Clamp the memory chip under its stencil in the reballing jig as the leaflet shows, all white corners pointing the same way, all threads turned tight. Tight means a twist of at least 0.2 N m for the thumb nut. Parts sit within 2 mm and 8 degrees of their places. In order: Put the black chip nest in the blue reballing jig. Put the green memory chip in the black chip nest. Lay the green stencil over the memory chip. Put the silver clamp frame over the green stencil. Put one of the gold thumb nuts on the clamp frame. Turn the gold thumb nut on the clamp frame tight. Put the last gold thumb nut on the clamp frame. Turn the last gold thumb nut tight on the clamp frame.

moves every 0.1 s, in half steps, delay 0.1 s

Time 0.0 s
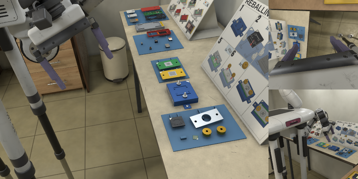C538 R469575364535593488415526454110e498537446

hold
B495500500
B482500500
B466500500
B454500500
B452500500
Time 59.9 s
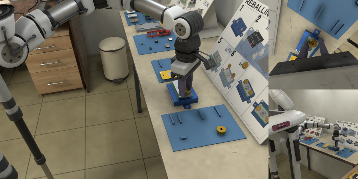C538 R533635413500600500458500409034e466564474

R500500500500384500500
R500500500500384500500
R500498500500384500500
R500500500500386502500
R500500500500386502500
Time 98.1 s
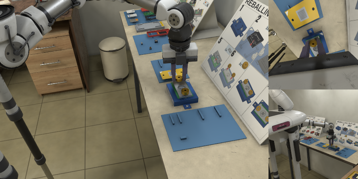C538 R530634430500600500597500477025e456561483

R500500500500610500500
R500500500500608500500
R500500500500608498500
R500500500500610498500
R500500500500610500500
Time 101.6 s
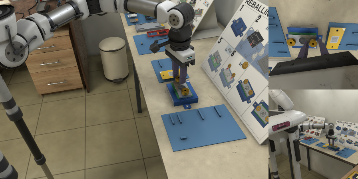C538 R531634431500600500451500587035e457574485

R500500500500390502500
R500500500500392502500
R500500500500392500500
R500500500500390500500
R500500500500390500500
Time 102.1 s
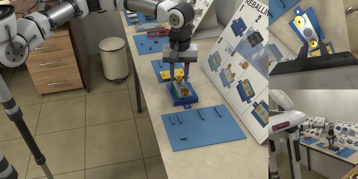C538 R531634431500600500400500492035e457571485

R500500500500390500500
R500500500500390500500
R500498500500390500500
R500500500500390500500
R498500500500390500500e498494500
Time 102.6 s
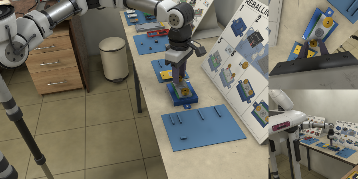C538 R531634431500600500456500410035e456567484

R500500500500392500500
R500500500500392500500
R500500498500390500500
R500500498498390500500
R500500500500390500500
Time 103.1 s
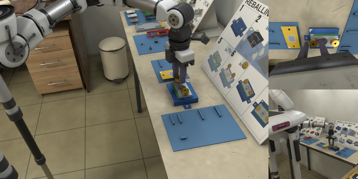C538 R530634430500600500546500411035e456565484

R500500502500390502500
R500500500500390502500
R500500500500390500500
R500500500500398500479
R498500500500436500500
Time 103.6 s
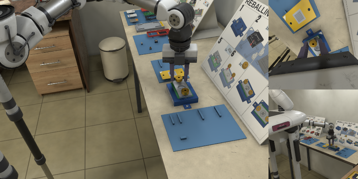C538 R530634431500600500600500504035e456559482

R500500500500478500500
R500500500
hold
hold
R500500500500546500500
R500500500500592500500
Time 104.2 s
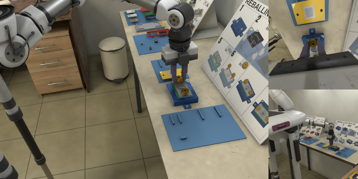C538 R530634431500600500597500523025e456558482

R500500500500608500500
R500500500500610500500
R500500500500610500500
R500500500500610500500
R500500500500610500500
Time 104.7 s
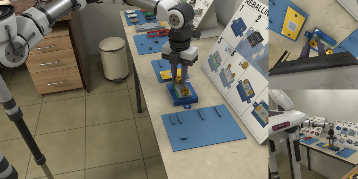C538 R530634431500600500567500426025e456564483

R500500500500610498500
R500500500500608498500
R500500500500608500500e498522506
R500500500500610500500
R500500500500610500500
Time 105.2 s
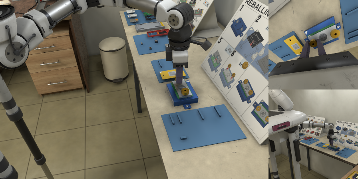C538 R530635430500600500481500402025e456568484

R500500500500610500500
R500500500500610500500
R500500500500610500500
R500500500500610500500
R500500500500610500500
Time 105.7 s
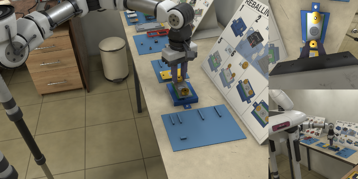C538 R530635430500600500403500476025e457571485

R500500500500610500500
R500500500500610498500
R500500500500610498500
R500500502500610500500
R500500500500610500500
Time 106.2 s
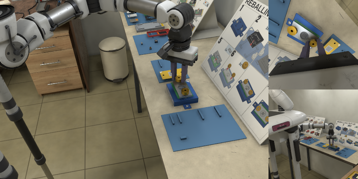C538 R530635430500600500423500564025e457573485

R500500500500608500500
R500500500500608500500
R500500502500610500500
R500500502500602498510
R500500500500564498500
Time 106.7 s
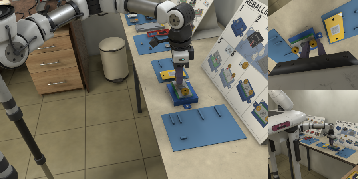C538 R530635430500600500515500599025e457575485

R500500500500524500500
hold
R500500500500492500500
R500500500500452500500
R500500500500412500500
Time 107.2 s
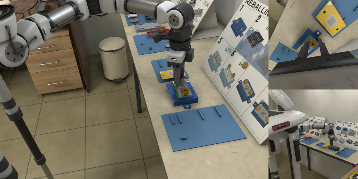C538 R530635431500600500537500593035e457575485

R500500500500394500500e500498500
R500500500498392500500
R500500500498392500500
R500500500500390502500
R500500498500390502500
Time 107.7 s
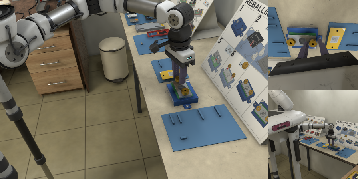C538 R530635431500600500451500587035e456574485

R500500500500390500500
R500500500500390500500
R500498500500390500500
R500500500500392500500e500498500
R500500500500392500500
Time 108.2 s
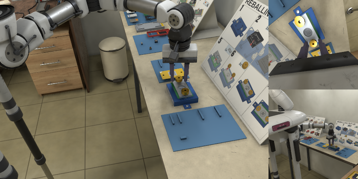C538 R530634430500600500400500492035e457571485

R500500500498390500500
R500500500500390500500
R500500500500392500500
R500500500500392500500
R500500500500390500500
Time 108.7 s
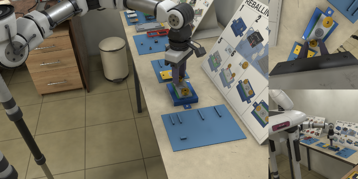C538 R531635430500600500455500411035e456569485

R500500500500390500500
R500500500500390500500
R500500500500390500500
R500500500498392500500
R500500500498392500500
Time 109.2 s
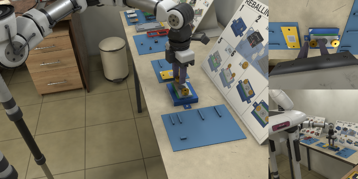C538 R531635431500600500546500411035e456565484

R500500500500390502500
R500500498500390502500
R500500500500390500500e500488496
R500498500500398500479
R498500500500436502500
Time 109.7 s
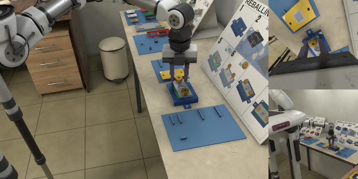C538 R531635430500600500600500493035e456561483

hold
R500500500500498500500
R500500500
hold
hold
hold
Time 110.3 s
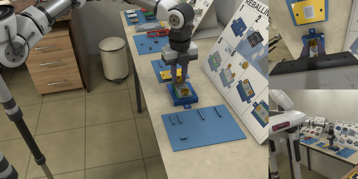C538 R530635431500600500598500521024e456560482

R500500500500546500500
R500500500500592500500
R500500500500608498500
R500500500500608498500
R500500500500610498500
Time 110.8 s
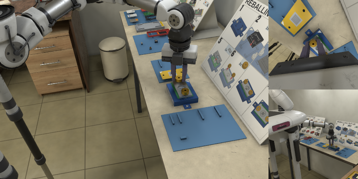C538 R530635430500600500586500449024e456563483

R500500500500610500500
R500500500500610500500
R500500500500608500500
R500500500500608500500
R500500500500610498500
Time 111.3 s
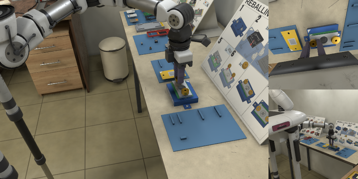C538 R530635430500600500501500400023e456567484

R500500500500610498500
R500500500500610500500
R500500500500610500500
R500500500500610500500
R500500500500610500500
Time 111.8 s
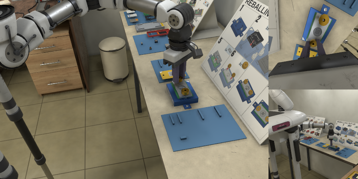C538 R530635430500600500420500440023e456570485

R500500500500608498500
R500500500500608498500
R500500500500610500500
R500500500500610500500
R500500500500610498500
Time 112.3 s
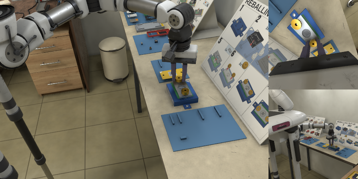C538 R530635430500600500407500538023e457572485

R500500500500610498500
R500500500500610500500
R500500500500610500500
R500500500500608498500
R500500500500608498500
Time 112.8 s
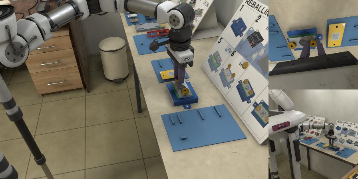C538 R530635430500600500495500600023e457575485

R500500502500602500511
R500500502500564500500
R500500500500522500500
R500500500500504500500
R500500500500492500500e498508502
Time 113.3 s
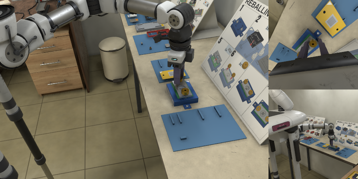C538 R530635431500600500543500590034e457575485

R500500500500450500500
R500500500500406500500
R500500500500386500500
R500500500500382500500
R500500500500382500500
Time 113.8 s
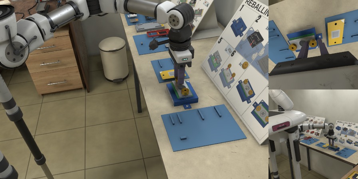C538 R530635431500600500475500597034e457575485

R500500498498382500500
R500500498498382500500
R500500500500382502500
R500500500500384502500
R500500500500384500500e500498500
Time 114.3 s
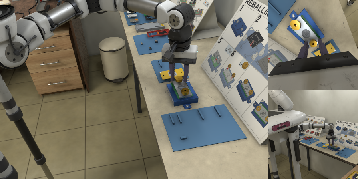C538 R530635430500600500402500520034e457573485

R500500500500382500500
R500500500500382500500
R500500500500382500500
R500500500500382500500
R500500500500382500500
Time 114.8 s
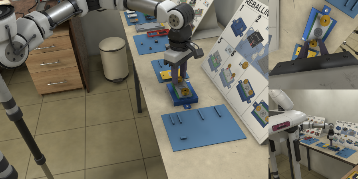C538 R530635431500600500447500415034e456570485

R500498500500382500500
R500500500500382500500
R500500500500382500500
R500500500500382500500
R500500500500382500500
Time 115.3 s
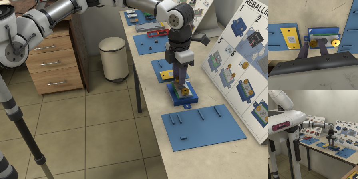C538 R531635431500600500553500415034e456565484

R498500500500382500500
R500500500500384500500
R500500500498384502500e502492496
R500500500498390500480
R500500500500430500500
